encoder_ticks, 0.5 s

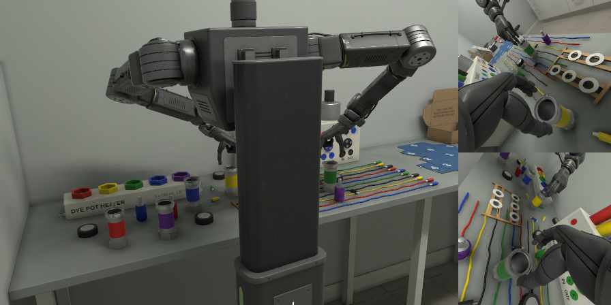R joints 76 115 -119 115 129 -38 -93, 225 -432 139, 0 0 -100, 56 83 0, 62, tips 13 2 105, 20 77 105, 5 77 105, -9 33 55, -18 33 50. L joints 79 13 -112 94 102 -34 -39, 376 -100 131, -1 0 -100, 31 95 0, 62, tips 13 -2 105, 20 -77 105, 5 -77 105, -8 -34 55, -18 -33 50. Torso joints 898. Base. Camera -825 453 528, 88 -40 -27, -43 -90 -4
2911,3361,692,3351,3511,1621,991,62,13,2,105,20,77,105,5,77,105,-9,33,55,-18,33,50,2949,2196,771,3113,3204,1663,1605,62,13,-2,105,20,-77,105,5,-77,105,-8,-34,55,-18,-33,50,898,0,0,2048

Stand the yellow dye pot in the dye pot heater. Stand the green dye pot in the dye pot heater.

2917,3351,670,3340,3516,1624,966,62,13,2,105,20,77,105,5,76,105,-9,33,55,-17,33,50,2949,2194,771,3112,3202,1665,1606,62,13,-2,105,20,-77,105,5,-76,105,-8,-34,56,-18,-33,50,898,0,0,2048
